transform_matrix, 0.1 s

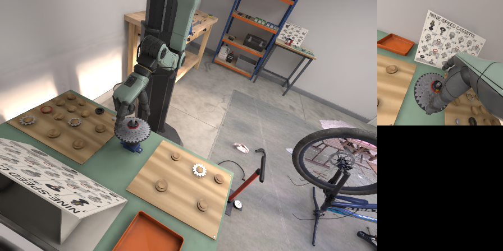R 440 -313 161, 18 7 -98, 44 -90 2, 82, tips 19 -13 148, 20 125 148, 8 52 89, -13 49 79. Base. Camera 900 -448 637, -56 48 -68, 43 87 26
matrix: 0.880 0.439 0.183 0.440 0.434 -0.898 0.068 -0.313 0.194 0.019 -0.981 0.161; gripper: 0.082; thumb: 0.019 -0.013 0.148; index: 0.020 0.125 0.148; middle: 0.008 0.052 0.089; ring: -0.013 0.049 0.079
base: 0.000 0.000 0.000

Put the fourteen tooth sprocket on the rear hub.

matrix: 0.872 0.455 0.181 0.444 0.450 -0.890 0.071 -0.308 0.194 0.019 -0.981 0.166; gripper: 0.078; thumb: 0.019 -0.011 0.149; index: 0.019 0.115 0.150
